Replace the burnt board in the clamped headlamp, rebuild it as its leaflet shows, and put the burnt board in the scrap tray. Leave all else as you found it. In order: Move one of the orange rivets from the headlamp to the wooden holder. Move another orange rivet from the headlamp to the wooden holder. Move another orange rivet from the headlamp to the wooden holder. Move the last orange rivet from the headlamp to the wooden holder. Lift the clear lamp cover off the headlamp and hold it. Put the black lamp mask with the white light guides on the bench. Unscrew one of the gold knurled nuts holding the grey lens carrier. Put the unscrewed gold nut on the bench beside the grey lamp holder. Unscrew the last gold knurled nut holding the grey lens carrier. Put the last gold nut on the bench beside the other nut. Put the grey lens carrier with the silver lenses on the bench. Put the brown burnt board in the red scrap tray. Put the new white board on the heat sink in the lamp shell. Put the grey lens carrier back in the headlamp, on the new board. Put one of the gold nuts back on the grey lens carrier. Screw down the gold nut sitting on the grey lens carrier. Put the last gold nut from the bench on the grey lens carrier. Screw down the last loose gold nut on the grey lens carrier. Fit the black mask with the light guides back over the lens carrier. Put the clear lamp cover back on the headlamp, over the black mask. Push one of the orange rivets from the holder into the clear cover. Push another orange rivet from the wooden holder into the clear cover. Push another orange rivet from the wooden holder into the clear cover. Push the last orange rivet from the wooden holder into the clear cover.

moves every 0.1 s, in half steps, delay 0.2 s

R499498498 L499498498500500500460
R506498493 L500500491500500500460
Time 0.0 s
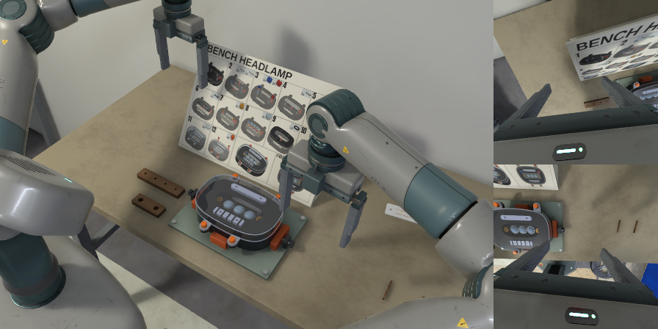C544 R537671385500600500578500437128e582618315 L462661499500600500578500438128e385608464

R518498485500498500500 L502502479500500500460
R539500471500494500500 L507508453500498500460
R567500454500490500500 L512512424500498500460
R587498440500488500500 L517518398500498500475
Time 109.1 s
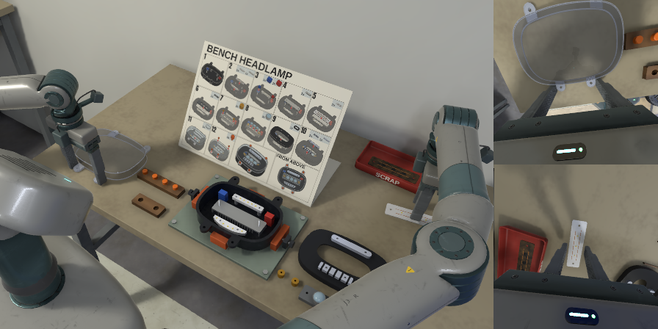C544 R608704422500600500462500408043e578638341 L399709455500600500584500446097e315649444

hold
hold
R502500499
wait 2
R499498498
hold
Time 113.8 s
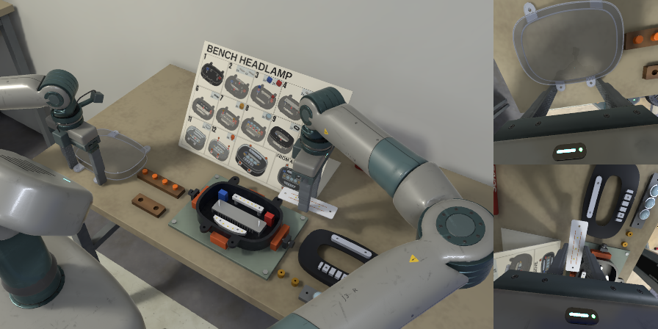C544 R537691417501600500452501413037e574623340 L399709455500600500584500446097e315649444

R365492494501506502500e449472561
R377504495501506502500
R395520495
R429530495501504502500
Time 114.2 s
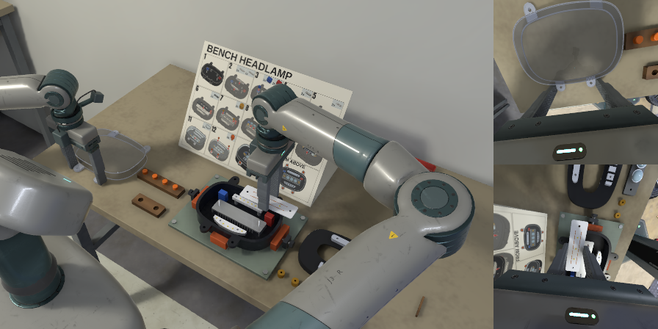C544 R514690416500600500449500414037e567619350 L399709455500600500584500446097e315649444

R463532495
R487524495
hold
R499504498500500500500
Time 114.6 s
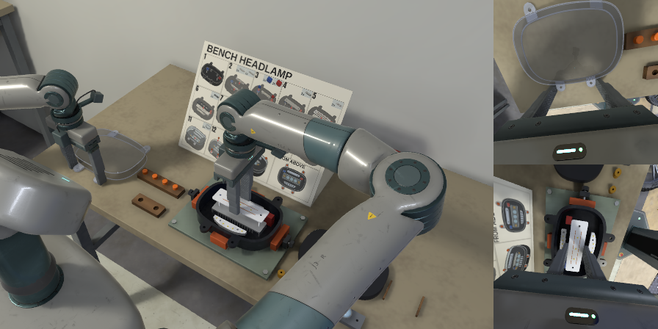C544 R500694416500600500446500416037e561618357 L399709455500600500584500446097e315649444

R499498498
hold
hold
hold
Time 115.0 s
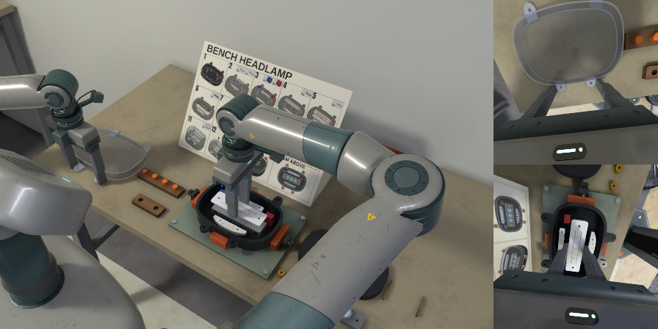C544 R499696416500600500446500416037e561619358 L399709455500600500584500446097e315649444

R503500497
R503504497
R503510497
R501516497
hold
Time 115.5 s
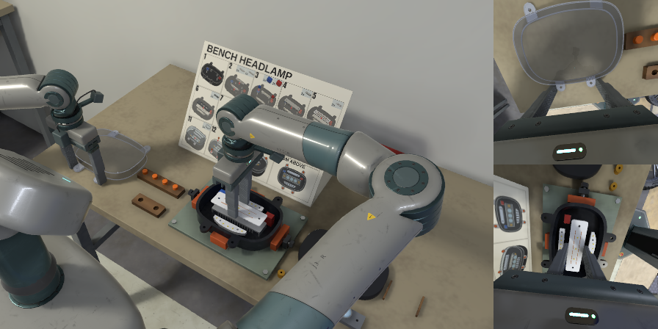C544 R500696416500600500446500416037e562619358 L399709455500600500584500446097e315649444

hold
hold
hold
R501508497
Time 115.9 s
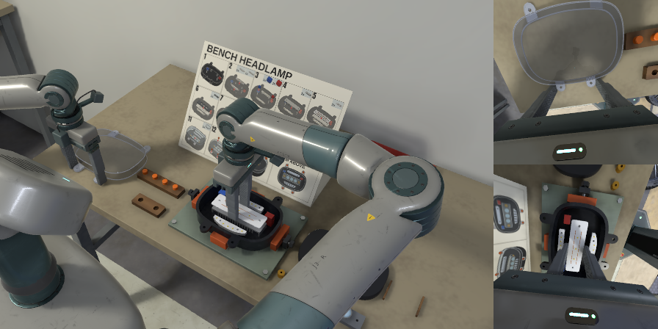C544 R500698416500600500446500416037e562621358 L399709455500600500584500446097e315649444

R501516497
R501522497
R499522498
R499516498
hold
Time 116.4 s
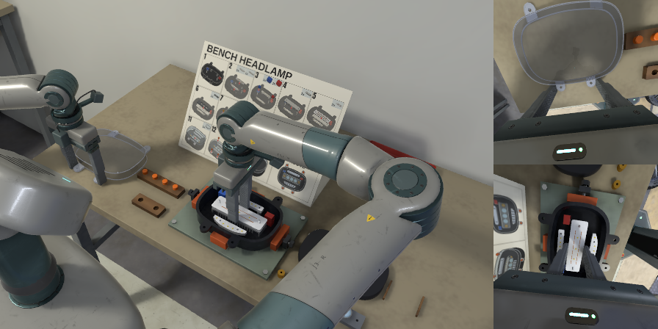C544 R500700416500600500446500416037e562622358 L399709455500600500584500446097e315649444

hold
hold
R501502497500500500510
R501502497500500500504
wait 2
R501496497
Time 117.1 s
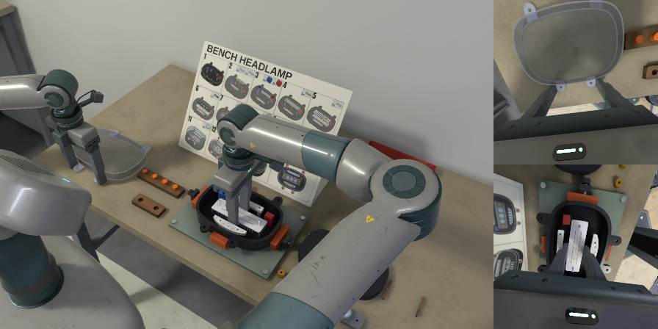C544 R500702416500600500446500416037e562623359 L399709455500600500584500446097e315649444

R501484497
R500458496
R500430496
R513422481
